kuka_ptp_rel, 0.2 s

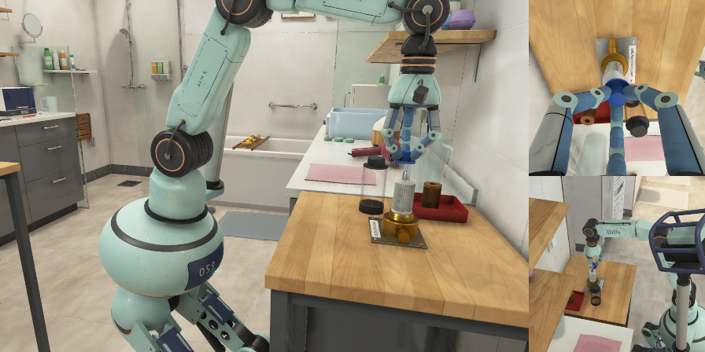R joints -10 11 81 -2 77 -153, 476 80 178, -1 0 -100, -96 29 0, 17, tips 0 -16 145, 15 9 145, -14 8 145. Torso joints 150. Base. Camera 564 -656 319, -47 84 -28, 87 49 2

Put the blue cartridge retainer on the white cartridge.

PTP_REL {A1 -0.36, A2 0.79, A3 -1.05, A4 0.02, A5 0.16, A6 -0.03}
GRIP(2.3)
